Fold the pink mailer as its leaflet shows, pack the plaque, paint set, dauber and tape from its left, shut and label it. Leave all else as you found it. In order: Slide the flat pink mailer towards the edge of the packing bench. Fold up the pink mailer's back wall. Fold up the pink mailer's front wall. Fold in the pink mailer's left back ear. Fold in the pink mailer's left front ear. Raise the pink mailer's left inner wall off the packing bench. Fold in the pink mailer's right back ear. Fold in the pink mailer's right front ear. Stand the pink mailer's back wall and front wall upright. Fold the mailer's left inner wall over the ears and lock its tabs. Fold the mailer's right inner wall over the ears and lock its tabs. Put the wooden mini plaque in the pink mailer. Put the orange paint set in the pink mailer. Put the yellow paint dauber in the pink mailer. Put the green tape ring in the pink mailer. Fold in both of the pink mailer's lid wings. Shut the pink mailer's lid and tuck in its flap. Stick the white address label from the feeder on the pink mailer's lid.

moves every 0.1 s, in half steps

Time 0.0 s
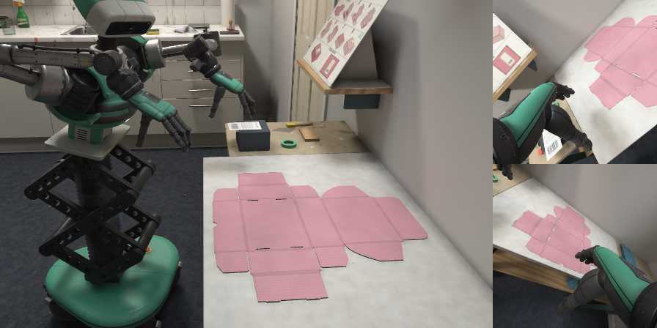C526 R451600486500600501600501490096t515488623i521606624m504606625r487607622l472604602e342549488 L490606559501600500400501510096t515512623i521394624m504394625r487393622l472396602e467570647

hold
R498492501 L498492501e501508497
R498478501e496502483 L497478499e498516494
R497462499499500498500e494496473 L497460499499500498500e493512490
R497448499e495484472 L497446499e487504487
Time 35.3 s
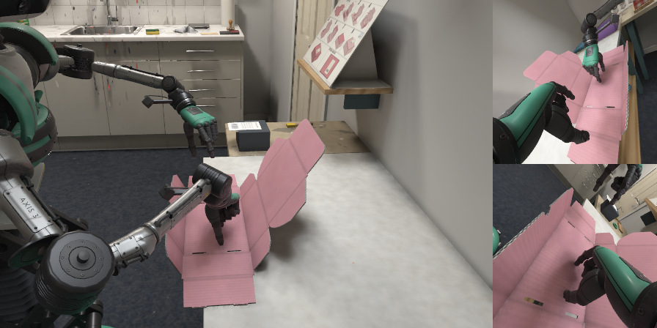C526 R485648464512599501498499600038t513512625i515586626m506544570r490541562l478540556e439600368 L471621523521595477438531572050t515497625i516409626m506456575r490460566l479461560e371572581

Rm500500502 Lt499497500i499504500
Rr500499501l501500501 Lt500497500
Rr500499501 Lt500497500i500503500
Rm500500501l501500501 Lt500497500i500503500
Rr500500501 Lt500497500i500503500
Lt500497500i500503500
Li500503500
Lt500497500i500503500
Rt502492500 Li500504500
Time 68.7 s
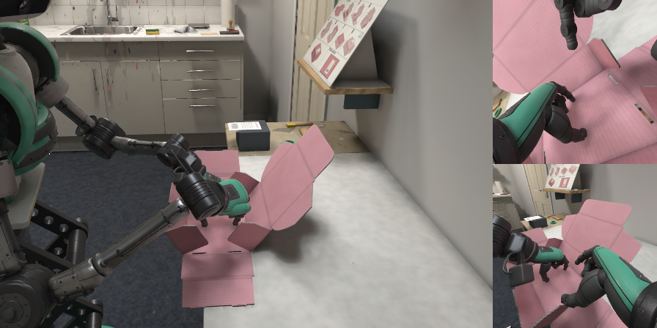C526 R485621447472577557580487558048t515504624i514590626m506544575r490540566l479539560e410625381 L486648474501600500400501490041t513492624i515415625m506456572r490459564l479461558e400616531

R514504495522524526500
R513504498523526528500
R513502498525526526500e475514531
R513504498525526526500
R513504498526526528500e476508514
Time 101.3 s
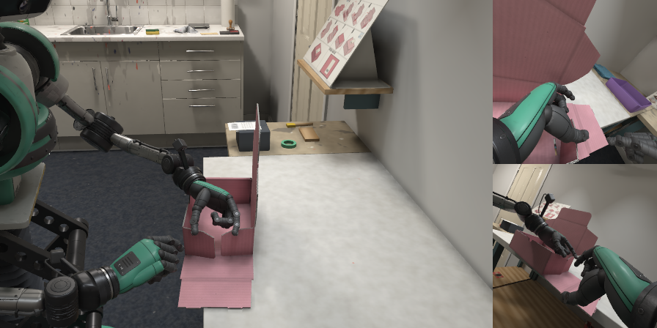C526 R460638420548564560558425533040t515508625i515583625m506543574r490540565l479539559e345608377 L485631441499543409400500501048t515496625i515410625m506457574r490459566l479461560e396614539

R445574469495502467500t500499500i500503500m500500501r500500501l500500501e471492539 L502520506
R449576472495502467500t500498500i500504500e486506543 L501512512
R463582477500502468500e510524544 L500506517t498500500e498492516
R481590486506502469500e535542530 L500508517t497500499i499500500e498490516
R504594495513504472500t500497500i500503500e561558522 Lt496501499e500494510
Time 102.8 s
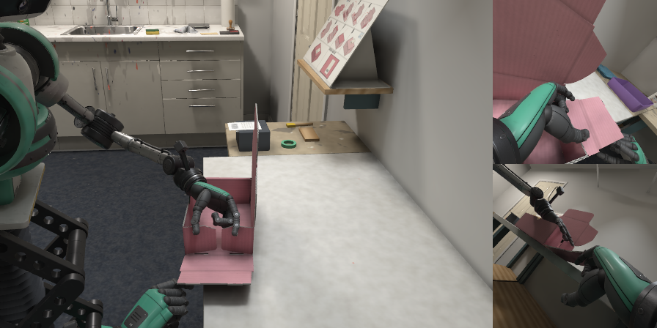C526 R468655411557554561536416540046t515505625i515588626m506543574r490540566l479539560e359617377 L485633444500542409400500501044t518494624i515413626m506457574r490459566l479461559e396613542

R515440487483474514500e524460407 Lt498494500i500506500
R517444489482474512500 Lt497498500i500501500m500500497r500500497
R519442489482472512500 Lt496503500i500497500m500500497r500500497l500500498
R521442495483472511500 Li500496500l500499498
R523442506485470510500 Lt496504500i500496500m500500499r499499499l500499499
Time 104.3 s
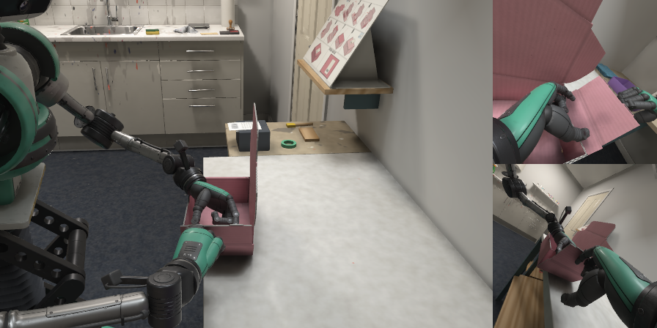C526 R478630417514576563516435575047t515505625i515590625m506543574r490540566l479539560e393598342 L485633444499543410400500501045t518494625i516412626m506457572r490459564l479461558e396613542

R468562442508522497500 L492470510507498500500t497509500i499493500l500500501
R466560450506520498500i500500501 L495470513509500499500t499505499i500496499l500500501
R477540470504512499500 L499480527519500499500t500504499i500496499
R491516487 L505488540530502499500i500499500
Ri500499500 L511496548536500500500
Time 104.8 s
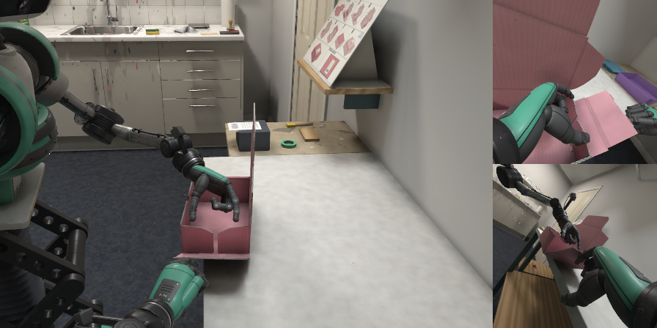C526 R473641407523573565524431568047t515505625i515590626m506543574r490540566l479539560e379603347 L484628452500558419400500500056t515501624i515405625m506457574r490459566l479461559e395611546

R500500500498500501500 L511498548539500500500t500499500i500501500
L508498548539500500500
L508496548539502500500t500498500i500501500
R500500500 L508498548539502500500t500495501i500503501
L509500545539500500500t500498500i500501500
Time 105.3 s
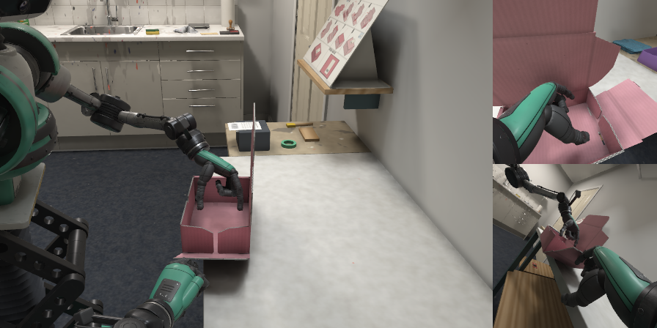C526 R473642407523573564525432569046t515505625i515589626m506543574r490540566l479539560e379603347 L487629465500582443400500501051t515498625i515407626m506457574r490459566l479461559e400604551

L509506542539500500500t500495500i500505500m500500499e524468510
L507512539537500501500t500499500i500499500m500500501
L507518536539500500500t500498500i500501500m500500501
L506524530539500500500t499500500i500501500m500500501
L506526527539500500500t500496500i500504500m500500499
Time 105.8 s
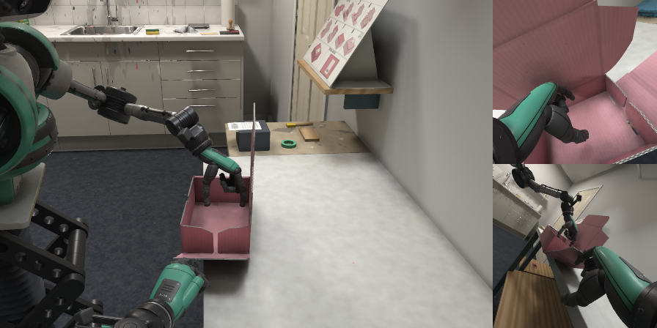C526 R473642407523573564525432569046t515505625i515589626m506543574r490540566l479539560e379603347 L489633475500596473400500500047t515496624i515410626m506457575r490459566l479461559e406598551

L504530527539500500500t500499500i500500499m500500499
L502534525539502500500t500498500i500501500
L503532522536502500500t500494500i500506500m500500499r500500499l500500499
L502520513523500499500t500501500i500501500m500500501r500501500l501500500
Lm500500501
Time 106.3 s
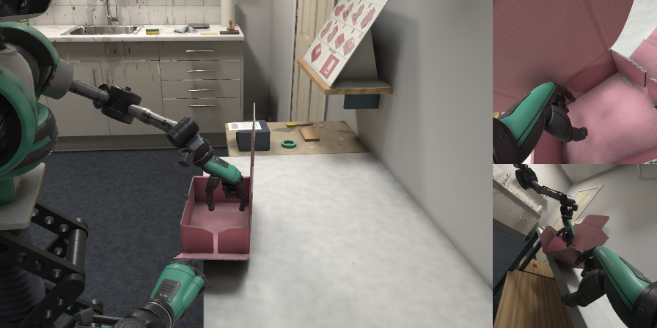C526 R473642407523573564525432569046t515505625i515589626m506543574r490540566l479539560e379603347 L490640481500600500400500500042t515492625i515414625m506457574r490460566l479461559e410596548

Lr500500501l500500501
hold
L500502500
L499510503
L496522505
L494528506501502502500
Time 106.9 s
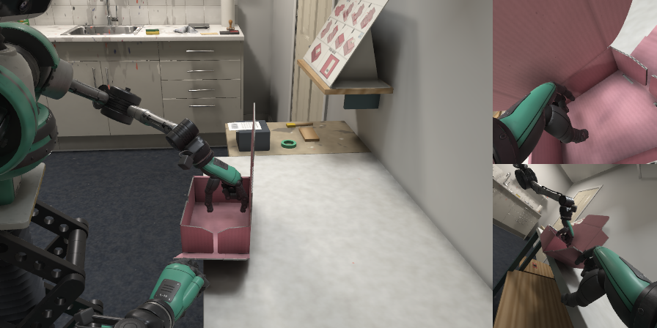C526 R473642407523573564525432569046t515505625i515589626m506543574r490540566l479539560e379603347 L490642482501600500400501500046t515495624i515412625m506457575r490460566l478461560e409597548

L494528506
L494526506
R501496504 L494526506e493502507
R506476523497496499500 L496518505
R512454543496490501500
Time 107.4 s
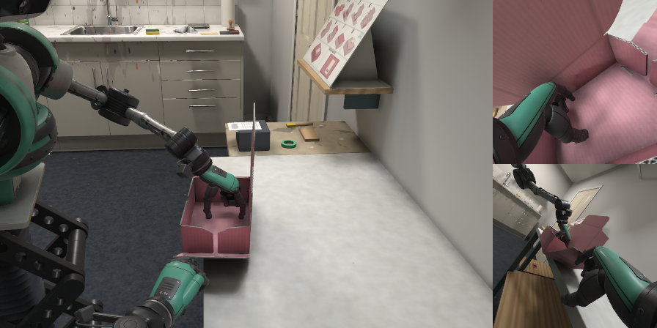C526 R473640408523573564524432569046t515505625i515589626m506543574r490540566l479539560e380602347 L488647483501600500400501501045t515494624i515412625m506457575r490460566l478461560e408598549

R517440554496486501500e545474474
R519440557494486502500
R522446560496484501500
R522456565498480501500
R527470569498476501500
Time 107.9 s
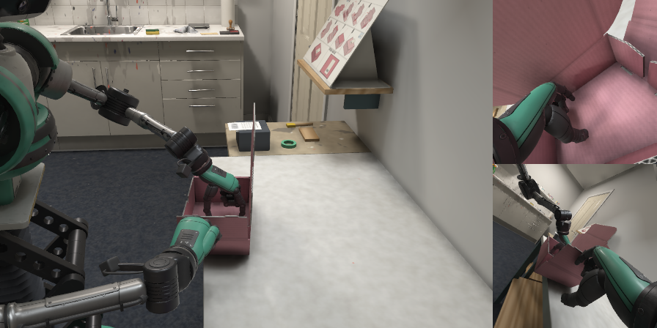C526 R477626423513576563514435575046t515505625i515588626m506543574r490540566l479539560e395597342 L488647483501600500400501501045t515494624i515412625m506457575r490460566l478461560e408598549

R529482572498474501500
R527494576500476500500i500502500
R524504578502482499500 Li500500501
R516516576e549528540
R508526569500498500500 Lt499501500
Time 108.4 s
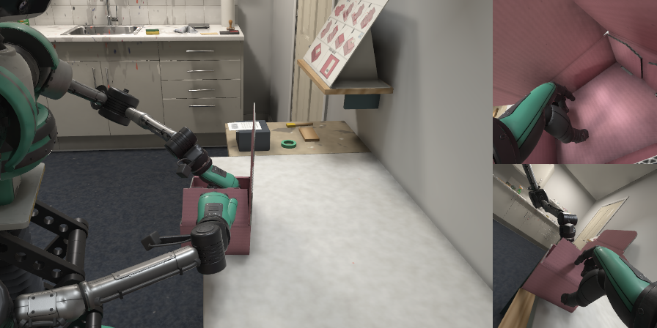C526 R482626442501576565501435576046t515505625i515588626m506543574r490540566l479539560e415601349 L489647483501600500400501501045t515495624i515412626m506457575r490460566l478461560e408598549

R504520545 L498512501499500503500
R502510521 Lt500497500i500502500m500500499
Ri500502499 Lt500492500i500506500m500500497r500500498l501500498
Lt501488500i501510500r500500497
R501502502t500501500i500499500 Lt501487500i501511500m500500497l501499497
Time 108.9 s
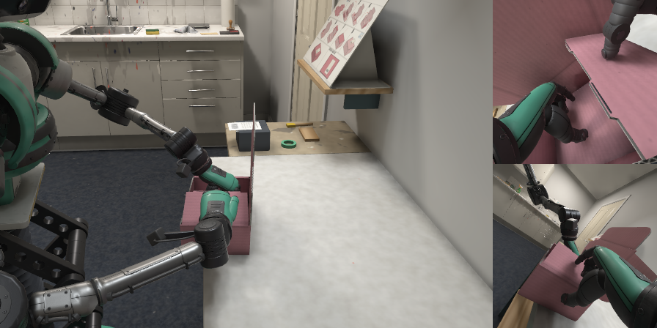C526 R483628448501576565501435576047t515505625i515590625m506543574r490540566l479539560e417604352 L489647483501600500400501501043t515493624i515412626m506457572r490460565l479461558e408598549

R503506508494500499500t500503500i500495501 Lt501491500i501510500m500500497r500500497l501500497
R503512515490500500500t500512500i501486501m500500498r500500498l500500498 Lt500497500i500506500m500500497r500500497
R502514518487500499500t501526497i502472497m500500497r500500497 Lt500501500i500503500m500500497r500500497l500500498
R502514518487500499500t502531495i503467494m500500497l501500497 Lt500502500i500501500m500500497r500500497l500500498
R503512512483502500500t499494500i499505500m500500502r500500501l500500501 Lt500503500i501500500r500499498l500499499
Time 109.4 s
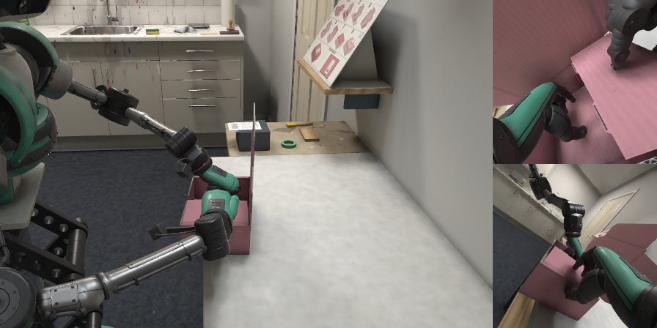C526 R483631450501581559500441581020t516521624i516568624m506543572r490540564l479539557e419603353 L489647483501600500400501501037t515488624i514416626m506456568r490460561l479460555e408598549

R502510511479502502500t499492501i499514502 Lt500503500i501499500m500500501r500499500
R502510511477500501500t498486501i498523502m500500502 Lt501504500i501498500r500499502l500500501
R503510508476500500500t500497500i499509500l500500501 Lm500500503l500500502
R501508504476500500500i499505500 Lm500500503r500500502l500501502
R501508502478500500500t500504500i500501500 Lt500505500i500498500r500500502l500500502
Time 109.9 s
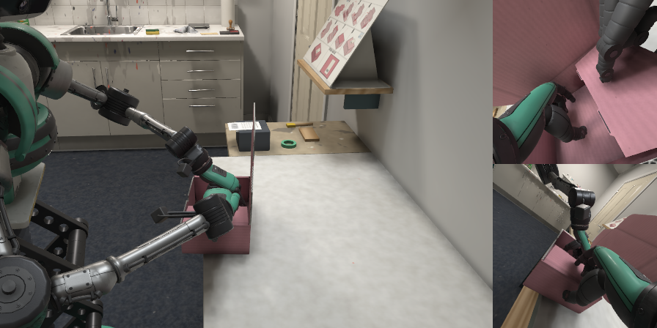C526 R483634451501591541501459591038t515512625i514586625m506543574r490540566l478539559e425598352 L489647483501600500400501501038t515489624i515416625m506457570r490459562l479460556e408598549

R501510502478500500500t500503500i500496500 Lm500500502
R501510502478500500500t500505500i501493500
R501508502477500501500t500500499i500499500 Lr500500501l501500501
R503508501478500500500t500506499i501495500m500500499r500500499l501500499 Lm500500501
R502510499478500500500m500500498r500500498
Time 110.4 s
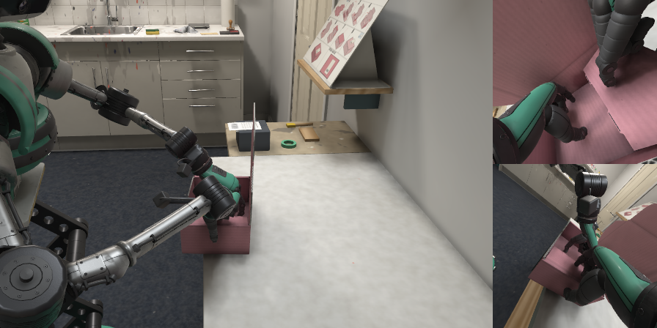C526 R483636451501597523501477597033t515516624i515584625m506543574r490540566l479539559e430596354 L489647483501600500400501501039t515490624i514415625m506457572r490459564l479460558e408598549

R502510499478500500500t501507500i501493500m500500498l500500498 Li500497500
R502508499478500500500t500505500i500492500m500500498
R501508497481500501500t500505500i500492500r500500499l500500499
R501508494484500501500t500504500i500492500
R502506492486500500500t500504499i501492499m500500499
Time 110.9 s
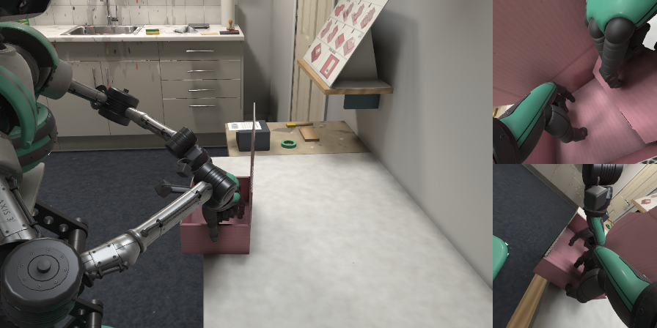C526 R483638450500600507501493600022t515525624i515580626m506543571r490540563l479539557e434595357 L489647483501600500400501501040t515491624i514415625m506457572r490459564l479460558e408598549

R502504492488500501500t500504499i501492499 Lr500501501
R501502494493500500500i501491499
R503502493t500502500
R502500492497500499500
R500498490t500501500i501492499
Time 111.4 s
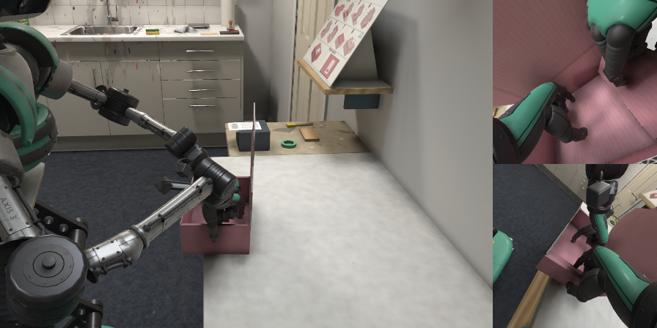C526 R483638448501600501501499600017t516529623i515577625m506543570r490540563l479539557e435595357 L489647483501600500400501501040t515491624i514415625m506457572r490460565l479460558e408598549

R502496492t500501500
hold
hold
hold
hold
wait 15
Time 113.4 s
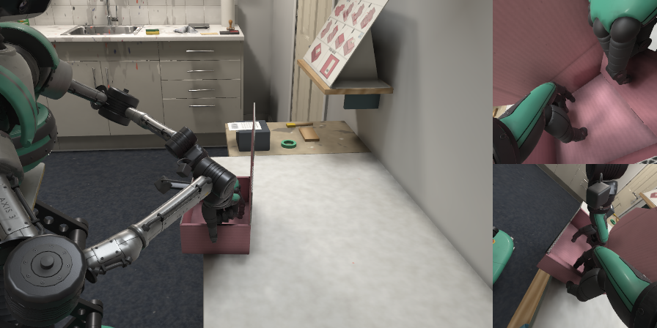C526 R483638448501600500501500600015t516530623i515577625m506543570r490540563l479539557e435594357 L489647483501600500400501501040t515491624i514415625m506457572r490460565l479460558e408598549

hold
hold
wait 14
Rt500501500i501492499
hold
hold
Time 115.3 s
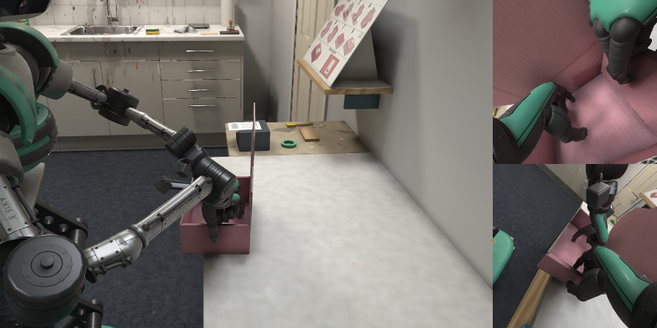C526 R483638448501600500501500600014t516530623i515576625m506543570r490540563l479539557e435594357 L489647483501600500400501501040t515491624i514415625m506457572r490460565l479460558e408598549

Rt500501500
hold
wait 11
Rt499501500i500492499
hold
R502500496512500499500t500501500
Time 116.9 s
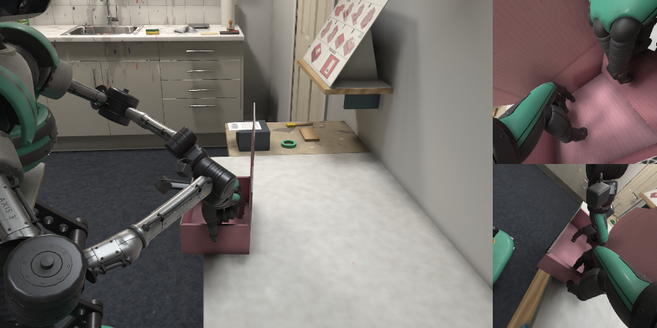C526 R483638448501600500501500600012t515532623i515574625m506543570r490540563l479539557e435594357 L489647483501600500400501501040t515491624i514415625m506457572r490460565l479460558e408598549

R501500494523500502500
R502500492529500500500t501501500i501493500
R502500492530500499500t500501500
R502500492530500499500i501493499e473498477
R503500493532500500500t500502500i501492499
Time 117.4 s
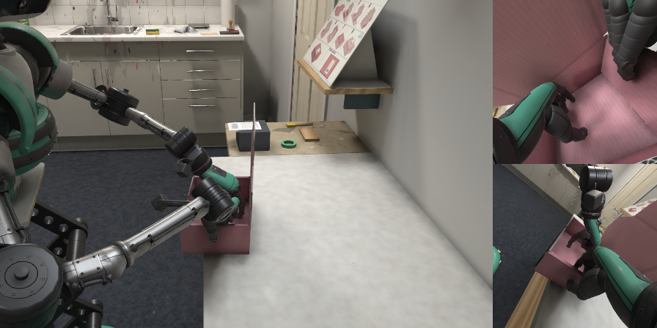C526 R483637447501597523501477597010t516533623i515572626m506543570r490540563l479539557e428594352 L489647483501600500400501501040t515491624i514415625m506457572r490460565l479460558e408598549

R503500493532500500500t500504499i501491498
R503502493529500500500t500504499i501490498r500500499
R503502493529500500500t500505499i501489498l500500499
R503502493529500500500t500505499i501488498
R504500495519500499500t500506498i501487497m500500499
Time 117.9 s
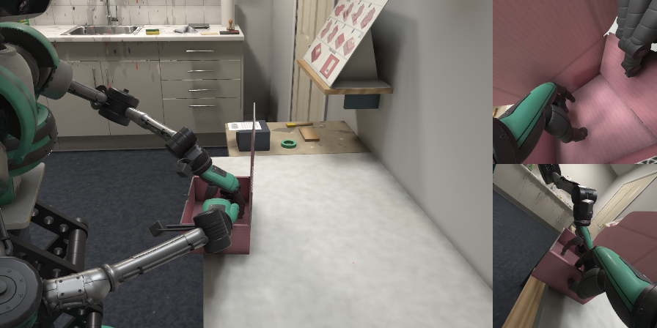C526 R483637447501588547501453588006t516536623i516570625m506543570r490540563l479539556e422598350 L489647483501600500400501501040t515491624i514415625m506457572r490460565l479460558e408598549

Rt501508498i502486497r500501499
R504500499503500501500t501509497i502485496 L498512501
Rt501510497i502485496l500501499
Rt501511496i502484495m500501499
Rt501512496i502484495r499500499
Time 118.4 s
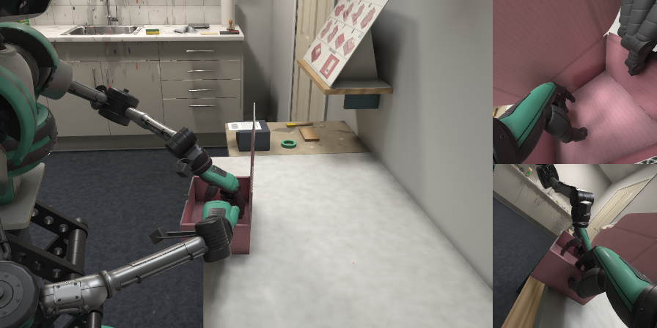C526 R483637447501587550501450587002t516538622i516566625m506543569r491541562l478540556e421599351 L489647483501600500400501501040t515491624i514415625m506457572r490460565l479460558e408598549

Rt501513495i502483495
Rt501514495
Rt501516494i502482494m500500499r500500499l501500499
Rt501517493i502481493
Rt501518493i502479493
R503496501t502519492i503478492
Rt502520492i503477492m500500499r500501499
R503498501t503522491i504477491l500500499
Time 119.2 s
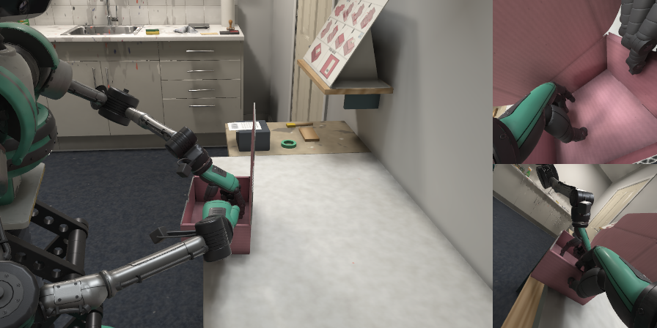C526 R483637447501587550501450587001t516538623i515564625m507544567r490541560l479540554e421599351 L489647483501600500400501501040t515491624i514415625m506457572r490460565l479460558e408598549

Rt503523490i504476490
Rt503524489i505475489r500500499
R501498502499502498500t501512496i502487496
R501500502494500499500t499500500i499500500r500500501l500500501
R498500501487500502500t497499501i495498499m500499507r500499507l500499506
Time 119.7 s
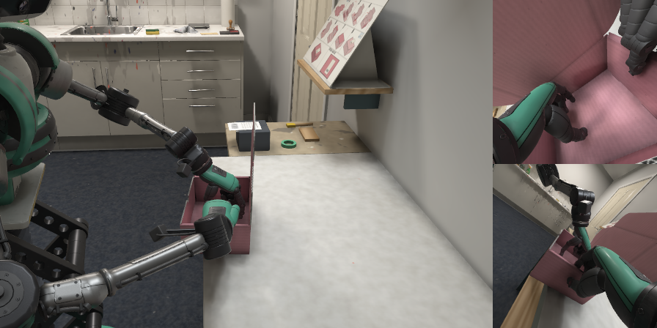C526 R483637447501588547501453588003t517537623i517566626m507544567r490542560l478540554e421599350 L489647483501600500400501501040t515491624i514415625m506457572r490460565l479460558e408598549

R501500504477500501500t499506498i499492497m500499505r500499504l501499504
R502500506470500501500t500511496i501485495m500500501r500500499l501500500
R503502505467500501500t500511496m500500497r500500497
R503500505466500499500t501514495i502485496m500500497r500500497
R502502503464500500500t501519493i503482494m500500497r500500497l500501498
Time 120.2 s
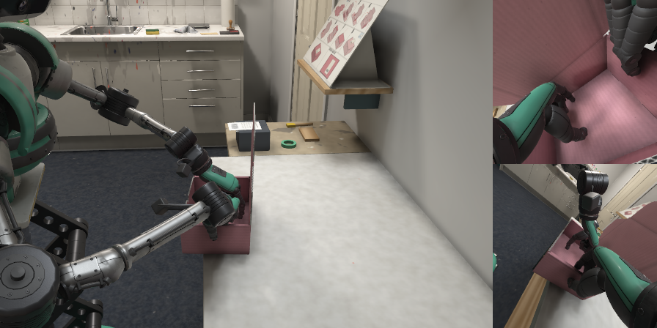C526 R483637448501598522501478598001t516537623i516564624m507543568r490541561l479540555e428594351 L488647483501600500400501501040t515491624i514415625m506457572r490460565l479460558e408598549

R503502505464500500500t501520492i503480493m500500497l500501498
R502504503465500502500t501519493i503481494m500500497r500501497l500501498
R504506502471500500500t500516494i502483495m500500497l500501498
Rt500515494i502486496r500501498l500501498
Rt499513495i501489497m500501498
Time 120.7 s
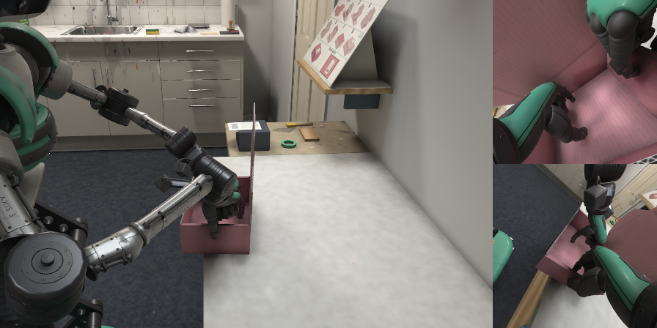C526 R483637448501600501501499600001t516537624i516563624m507543564r490542557l478542552e436593357 L488647483501600500400501501040t515491624i515415625m506457572r490460565l479460558e408598549

Rt501525488i503479492
R502508496t504538477i506465482m500501500
R501508494506500501500t505541474i507462479m500501500r499501500
R503508493516500502500
R502506492524500500500r499501499e476494475
R502506492527500501500m500500499
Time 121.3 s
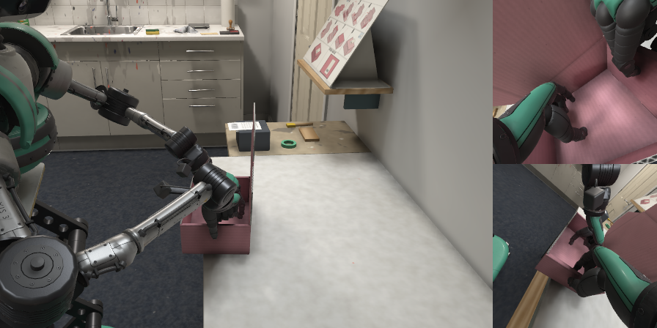C526 R483637448501599511501489599000t516539623i516563624m507545563r490543557l478542551e433593354 L488647483501600500400501501040t515491624i514415625m506457572r490460565l479460558e408598549

R503506493529500500500t504538476i507461478
R504504495529500500500
R502504496530500499500
R502504496530500499500
R502502496532500500500t504535478i507459476
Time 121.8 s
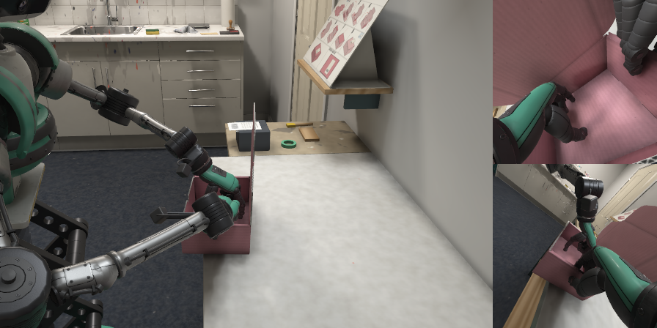C526 R483637447501594535501465594000t515542622i516565625m507545562r489543556l478542551e426594350 L489647483501600500400501501040t515491624i514415625m506457572r490460565l479460558e408598549

R502502499532500500500
R503500501524500500500t504533479i507457475
R501498502514500500500
R502496503
Rt504531481
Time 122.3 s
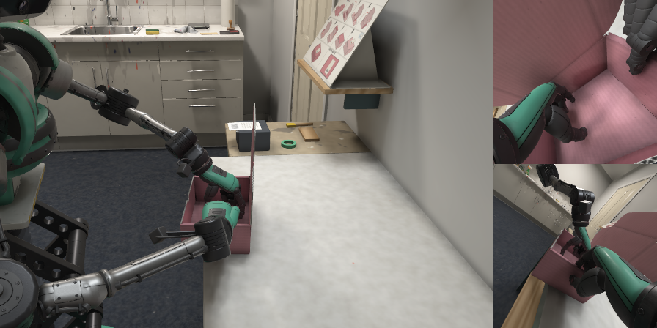C526 R483638446501587549501451587000t515543621i516567625m507545562r489543556l478542551e421598350 L489647483501600500400501501040t515491624i514415625m506457572r490460565l479460558e408598549

hold
hold
hold
Ri508455474
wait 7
R501496504500500500500t502517493i504475491
R502496506494500499500t499500500i500499500
R502496506483500500500t500501500
R501498509474500501500
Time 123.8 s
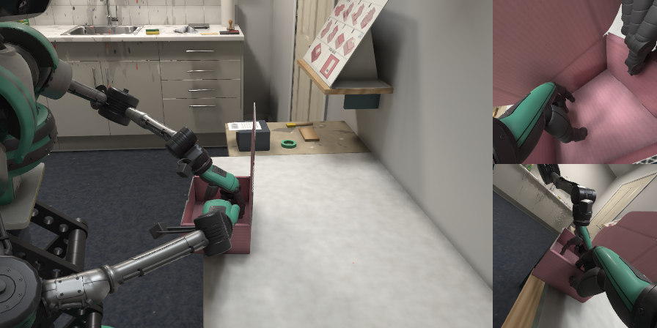C526 R483637447501590543501457590001t515541622i516568626m507545562r489543556l478542551e423596350 L489647483501600500400501501040t515491624i514415625m506457572r490460565l479460558e408598549

R501500509468500500500i500498499
R503500508467500501500t501497501i501493498m499499511r501497510l501497508
R502502506467500501500t501504499i501487497m500499509r501498508l501498506
R502502506467500501500t502512496i503480495m500499505r500499504l501499503
R502502506464500500500t503524489i504472490m500500497r500500497l500501498
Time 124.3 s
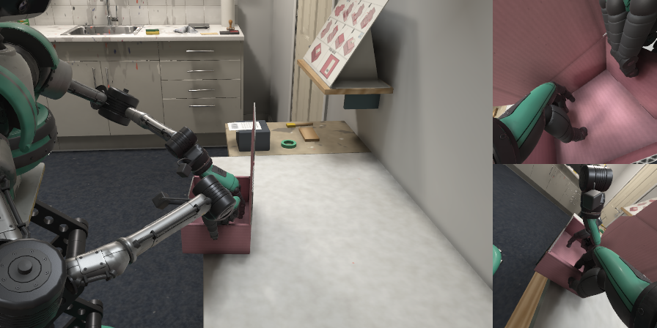C526 R483637448501599516501484599001t515539623i516566625m507544571r490541563l479540557e431592353 L489647483501600500400501501040t515491624i514414625m506457572r490460565l479460558e408598549

R502504503467500501500t503526488i504472489m500500497r500500497
R503506501478500500500t502522490i503476491m500500497r500500497l500500498
Rt501519492i500481493m500500497r500501497l500501498
Rt500525489i496477491
R502506496t506537478i506465483m500501498r500501498l500501498
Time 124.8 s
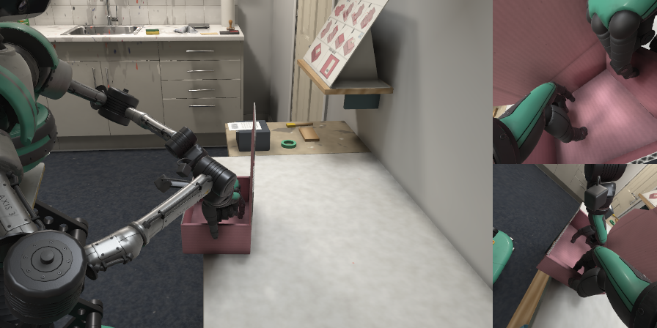C526 R483637448501600501501499600001t514538623i515565625m507543565r490541558l478541553e436592356 L488647483501600500400501501040t515490624i514414625m506457572r490460565l479460558e408598549

R505506497500500500500t508540475i508462480m500501498r500501498l500501498
R504506495510500500500t508541474i508461479
R503506493522500500500m500501498
R503506493527500501500r499501499e475494474
R503504493529500500500
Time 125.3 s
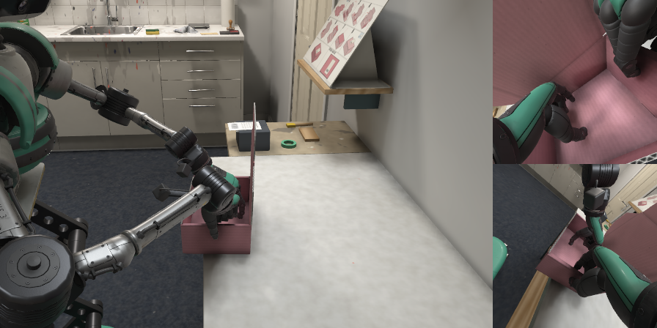C526 R483637447501599513501487599000t514540622i516565625m507545563r490542556l478542551e432592353 L488647483501600500400501501040t515491624i514414625m506457572r490460565l479460558e408598549

R504504495529500500500
R502502496530500499500t508538476i508459478
R502502496532500500500
R503502498532500500500
R504500499532500500500
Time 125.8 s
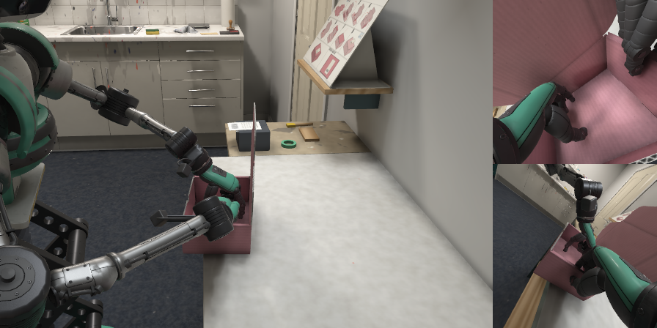C526 R483637447500593537501463593000t514543621i515566626m507545563r490543556l478542551e426593349 L489647483501600500400501501040t515491624i514414625m506457572r490460565l479460558e408598549

R503500501530500499500t508535478i508457476
R503498501521500498500
hold
hold
Ri507462479
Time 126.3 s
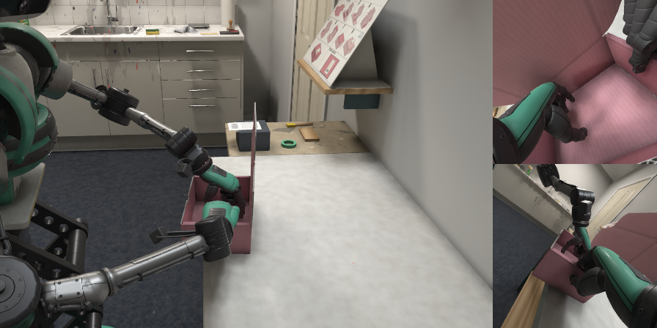C526 R483638447501587549501451587000t514545621i516562624m507545562r490543556l478542551e422596349 L489647483501600500400501501041t514491624i514414625m506457572r490460565l479460558e408598549

hold
hold
R501502504496500501500t507528484i506468484l500500499
R502508506486500500500t506521489i504475489
R502514506478500500500t505516493i503481493
